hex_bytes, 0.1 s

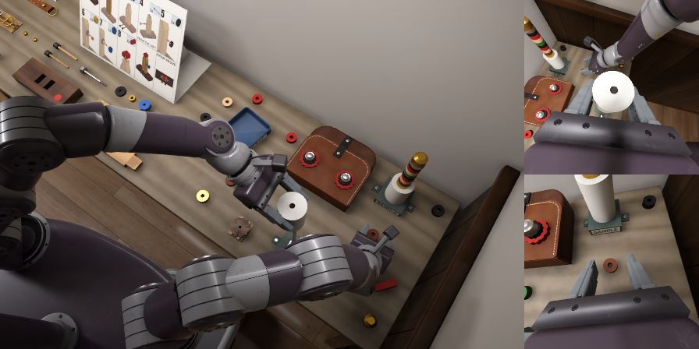R 247 1048 288, 37 71 60, 85 0 -52, 53. L 27 784 269, 63 69 -35, -49 1 -87, 57. Base. Camera 1104, -4 91 41, 100 4 0

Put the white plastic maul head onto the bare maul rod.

8008008008008008006FA80A7F78198008008007ED800800800
